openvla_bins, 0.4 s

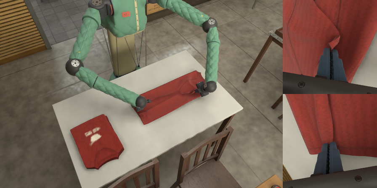R -54 85 1679, -24 13 96, 41 91 -2, 2. L 450 -25 1740, -24 14 96, 42 91 -2, 3. Base. Camera 1430, -1 -59 -81

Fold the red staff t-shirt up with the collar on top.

128 127 127 128 128 128 0 127 126 126 128 128 128 0 128 128 128
